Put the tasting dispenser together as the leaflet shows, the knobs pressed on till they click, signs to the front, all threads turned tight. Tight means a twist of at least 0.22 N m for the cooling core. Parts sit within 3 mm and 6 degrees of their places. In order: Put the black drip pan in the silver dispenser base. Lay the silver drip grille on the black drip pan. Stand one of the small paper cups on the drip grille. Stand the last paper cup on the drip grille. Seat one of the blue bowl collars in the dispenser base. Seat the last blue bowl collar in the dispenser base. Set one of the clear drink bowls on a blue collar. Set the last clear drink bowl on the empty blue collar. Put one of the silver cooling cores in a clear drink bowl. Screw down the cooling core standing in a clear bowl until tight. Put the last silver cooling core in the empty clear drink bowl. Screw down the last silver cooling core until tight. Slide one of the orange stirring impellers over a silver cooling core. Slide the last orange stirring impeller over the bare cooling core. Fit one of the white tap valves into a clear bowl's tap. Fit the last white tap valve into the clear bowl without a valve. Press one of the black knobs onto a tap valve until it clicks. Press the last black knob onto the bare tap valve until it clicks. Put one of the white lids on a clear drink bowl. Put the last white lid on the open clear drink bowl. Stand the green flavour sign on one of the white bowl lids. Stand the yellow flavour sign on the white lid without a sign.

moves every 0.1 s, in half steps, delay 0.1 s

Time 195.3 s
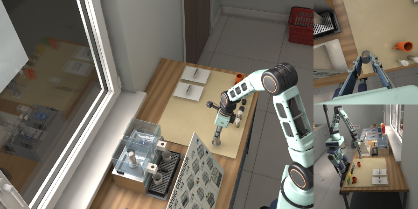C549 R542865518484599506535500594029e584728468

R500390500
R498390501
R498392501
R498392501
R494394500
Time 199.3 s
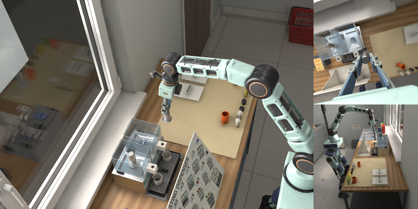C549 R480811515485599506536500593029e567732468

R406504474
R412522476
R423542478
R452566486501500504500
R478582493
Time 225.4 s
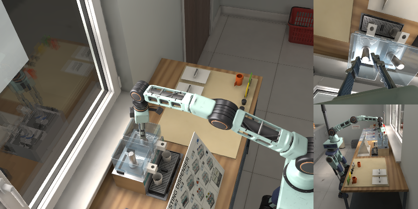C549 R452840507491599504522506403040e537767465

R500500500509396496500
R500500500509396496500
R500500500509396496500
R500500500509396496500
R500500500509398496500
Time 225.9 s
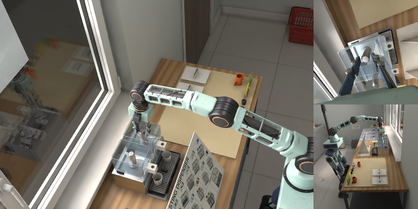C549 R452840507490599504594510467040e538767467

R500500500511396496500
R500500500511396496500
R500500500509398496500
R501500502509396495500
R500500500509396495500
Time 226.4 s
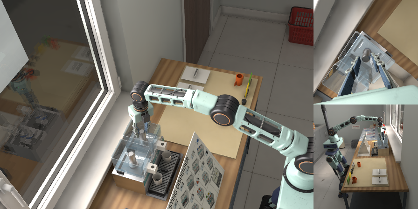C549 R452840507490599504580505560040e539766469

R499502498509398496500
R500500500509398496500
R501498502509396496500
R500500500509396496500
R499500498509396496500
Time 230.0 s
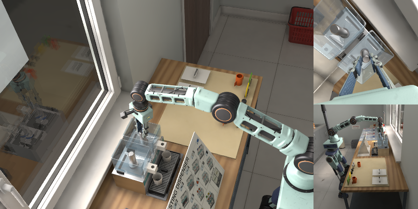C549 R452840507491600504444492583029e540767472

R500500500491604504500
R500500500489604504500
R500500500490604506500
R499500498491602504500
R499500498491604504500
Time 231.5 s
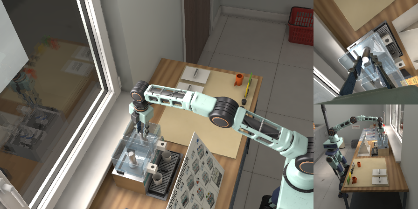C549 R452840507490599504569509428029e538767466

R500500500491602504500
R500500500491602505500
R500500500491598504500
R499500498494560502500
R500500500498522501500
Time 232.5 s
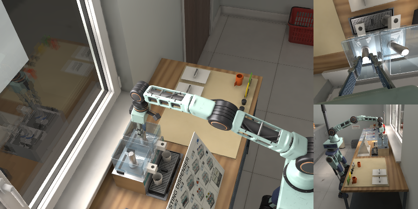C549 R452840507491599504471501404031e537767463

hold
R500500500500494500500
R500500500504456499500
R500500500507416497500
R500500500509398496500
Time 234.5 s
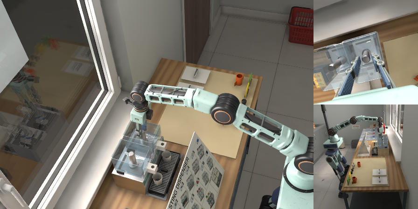C549 R452840507491599504527499596040e540767471

R500500500509396496500
R500498500509396496500
R500500500509396496500
R500500500509396496500
R500500500511394496500
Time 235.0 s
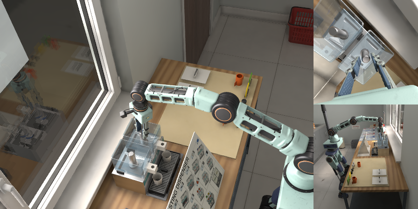C549 R452840507491600503433491574040e541768473

R500500500511394496500
R500500500509394496500
R500500500507402497500
R500500500506438498500
hold
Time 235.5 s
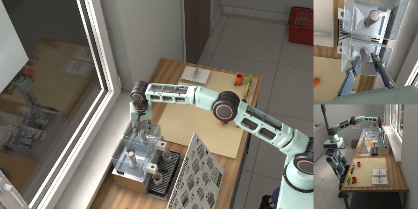C549 R452840507491599504402491483040e542768475

R500500500500498500500
R500500500
R500500500500500500486
hold
hold
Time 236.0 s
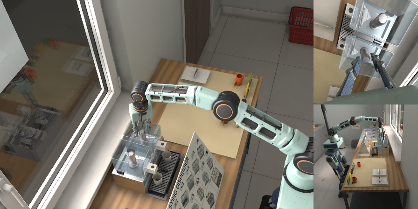C549 R452840507491599504404492474036e542768475

hold
R497500499498506501500
R497500499496538501500
R497500499493572505494
R497500499493586505500
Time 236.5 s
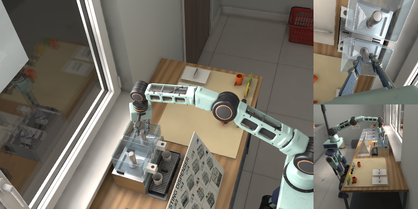C549 R452840507491600504401492494030e541769475

R497500499491588505500
R497500499491588505500
R500502500491586505500
R500502500493586503500
R500502500493588503500
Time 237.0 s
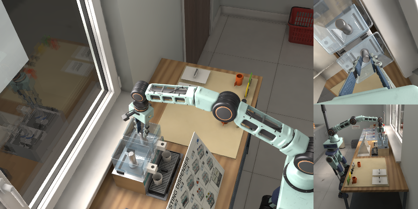C549 R452840507490599504429490570029e541767473

R499502498493588503500
R499502498491582504500
R500500500494552502500
R500502500
hold
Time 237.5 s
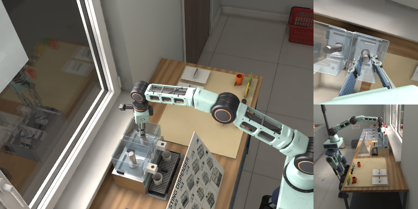C549 R452840507490599504486495599029e540767471

R500500500500500500500
R500500500500500500510
R500500500500500500508
hold
R500500500
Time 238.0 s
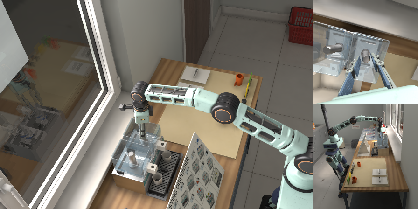C549 R452840507490599504486495599038e540767471

R500504500
R500522500497496499500
R498540501496492500500
R496552501496492500500
R498554501496492500500
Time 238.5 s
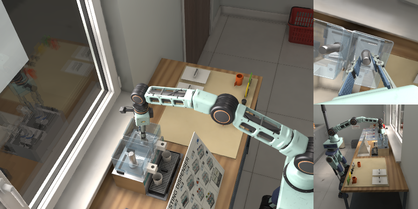C549 R452846507491600501483497598037e540769472

R498548501496492500500
R498540501496492500500
R498522501
hold
hold
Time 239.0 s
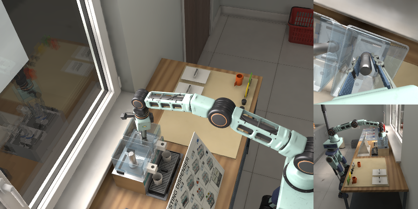C549 R451857507491600498477500597037e538777475

hold
R500500500500500500463
hold
hold
hold
hold
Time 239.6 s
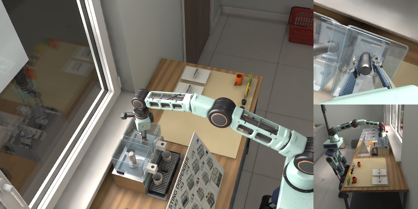C549 R452856507491600498477500597029e538777475

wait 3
R499502498
R499508498
R499514498501500502500
R499520498
R499526498
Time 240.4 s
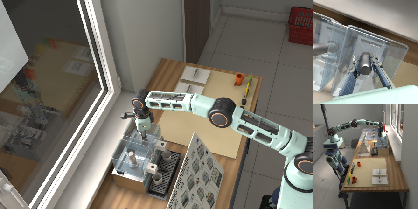C549 R452856507490600498477500597029e538776475

R499526498
hold
hold
R499524498499508498500
R500524500499518498500
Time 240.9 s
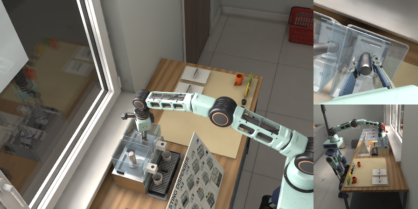C549 R452857507490599498478499597029e538776475

R500524500499528498500
R500524500498534501500
R500524500500534500500
R500524500499534498500
R500524500499538498500
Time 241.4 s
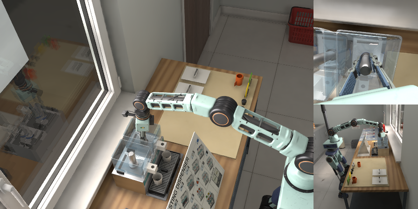C549 R451857507489599501503500600028e538774474

R500524500500538500500
R500524500500538500500
R497524499499538498500
R498524501499536498500
R498524501500532500500
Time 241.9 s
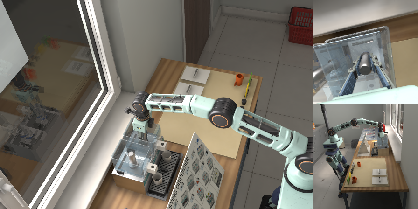C549 R452857507491600503534500594028e538773471

R498524501500520500500
hold
hold
R500524500500510500500
R500524500500518500500
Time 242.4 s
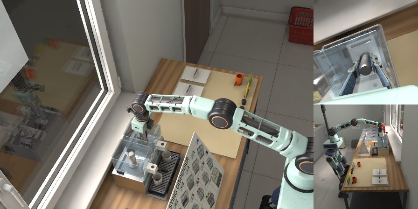C549 R452857507491599505544500590029e537773470

R500524500497524499500
R498524501497528499500
R498524501500528500500
R498524501500526500500
R498524501500516500500
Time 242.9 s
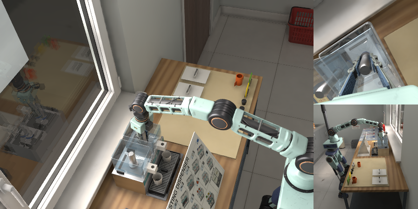C549 R452857507492599506562500579029e537773469

R500524500499508498500
hold
hold
R500524500500508500500
R500524500500516500500
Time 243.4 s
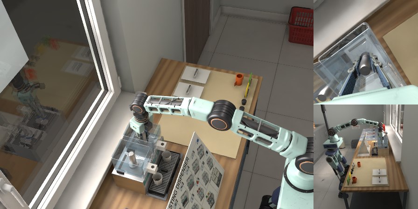C549 R452857507492599507566500575029e536774469

R500524500499522498500
R499524498499526498500
R501524497499526498500
R501524497499524498500
R501524497499518498500
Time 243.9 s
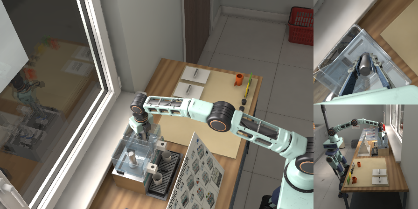C549 R452857508493599508579501561028e536775468

hold
hold
R499512498499496498510
R499500498499488498508
R499498498500478500500
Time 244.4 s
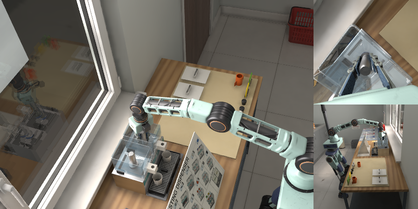C549 R451857507494600508580500560035e536775468

R502498499500468500500
R501498502500464500500
R498500501500464500500
R500500500500464500500
R500500500500464500500
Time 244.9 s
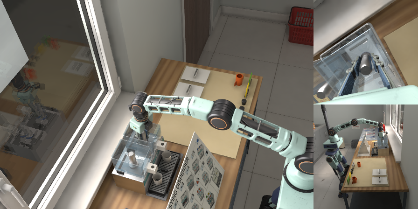C549 R451856507492600506558500582036e537773469

R500500500500464500500
R500500500500462500500
R500500500500462500500
R500500500500464500500
R499500498500464500500
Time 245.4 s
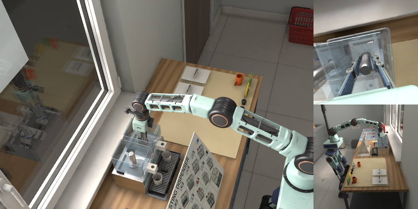C549 R451856507490600503526500597036e538773471

R500500500500464500500
R500502500500470500500
R500502500500476500500
R499500498500486500500
hold
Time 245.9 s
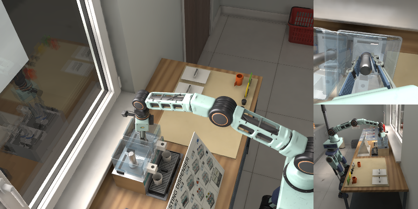C549 R451856507490600500498500600036e538774473

hold
R500502500500500500464
hold
hold
hold
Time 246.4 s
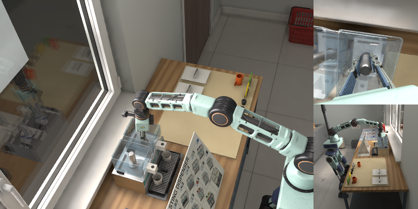C549 R451856507490600500497500600029e538774473

R500502500
R500514500
R500528500
R500542500
R500550500
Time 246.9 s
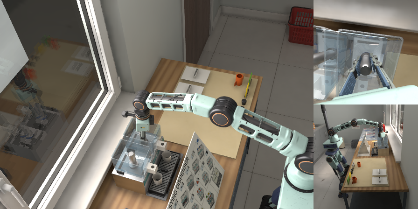C549 R451857507489599500497500600029e538774474

R500554500499500496500
hold
hold
R500554500499508496500
R500554500499516496500
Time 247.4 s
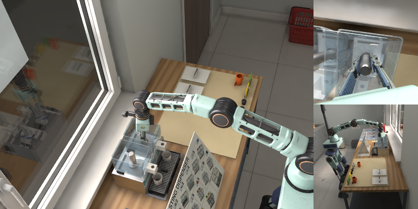C549 R451857507489599500497500600029e538776474

R500554500499526498500
R500554500499530498500
R498554501499534498500
R496554501499536498500
R496554501499536498500
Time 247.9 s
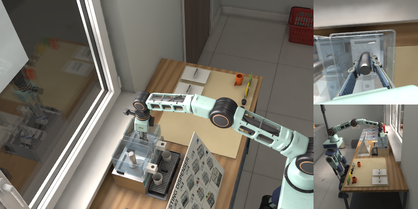C549 R452857507490599502519500598028e538775473

R496554501499530498500
R496554501499520498500
hold
hold
R496554501499514498500
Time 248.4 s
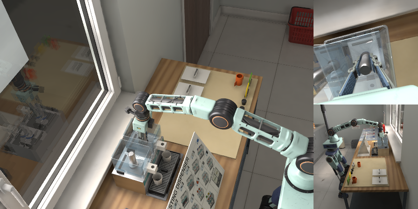C549 R452857507490599504534500594028e537775471

R496554501499524498500
R496554501499532498500
R496554501499536498500
R498554501499534498500
R500554500499530498500
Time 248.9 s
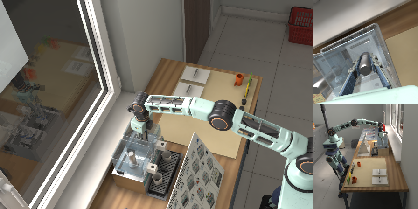C549 R452857507491599505552500585029e536775470

R500554500499520498500
hold
hold
R502538499497504497510
R502524499
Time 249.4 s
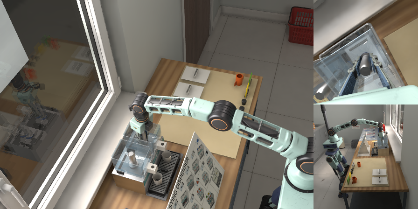C549 R451857508491599507561500580029e536775469

R502510499
R501496497
R501494497500502500497
R500496500
hold
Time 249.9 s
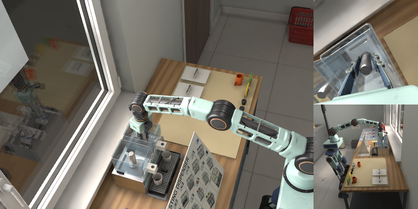C549 R452856507493600506562500579037e537774469

hold
hold
hold
R500484500
R500468500500500500503
R500460500
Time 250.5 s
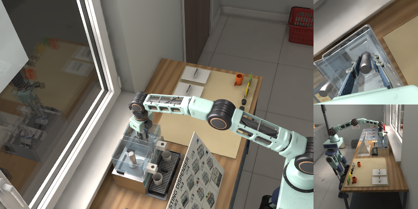C549 R451854508492600506562500579037e537773469

R500462500
R500464500
R500464500
R500462500
R500464500
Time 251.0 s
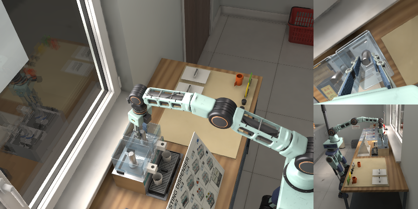C549 R451843507492600506562500579040e537771469

R500464500
R500462500
R503456501
R507454506
R523468521
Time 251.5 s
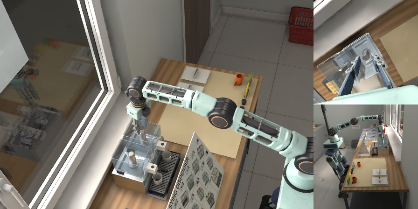C549 R452831508492600506562500579040e538771469

R544488537501502502500
R558498546
R568500555503504501500e557426519
R576506563503504501500
R582506567503502503500
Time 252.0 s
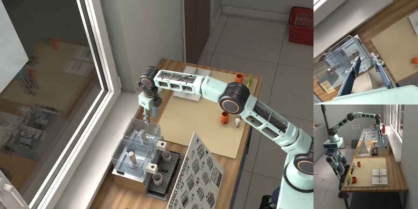C549 R466829520491599507564500577040e548754472

R579504566503502503500
R579506566503504501500
R581508565501504502500
R581506565501504502500
R581504565503504501500
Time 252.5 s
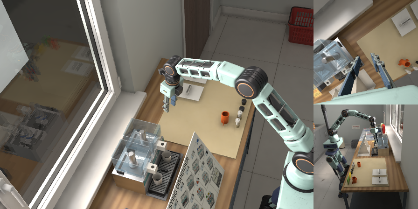C549 R489831538488599510566501575040e562741478

R579506566503502501500
R576506565503502501500
R576506565503504503500
R572506558
R559504548503502501500
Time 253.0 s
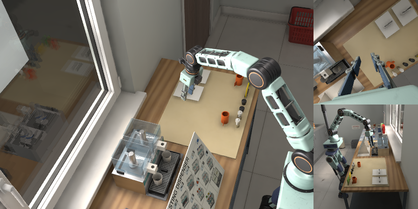C549 R510833556486598512568500573040e574737484

R541504534
R519502516
hold
hold
hold
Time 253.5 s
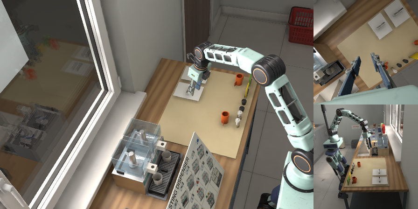C549 R518833562486598513568500573040e578736487

B500497500
B500490500
B500482500
B500477500
B500479500
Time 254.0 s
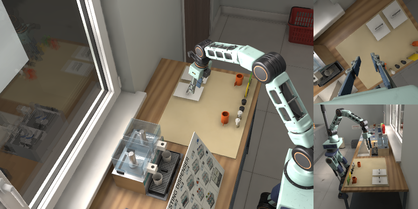C549 R519833567486598514569500573040e579736490

B500487500
hold
hold
hold
hold
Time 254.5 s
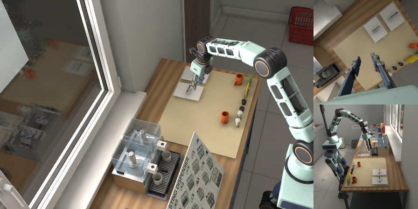C549 R521833571486598513568500573040e581736496

hold
hold
R522502517500500500517
R544504537501502502500
R564506555501504504500
R573506562503504503500
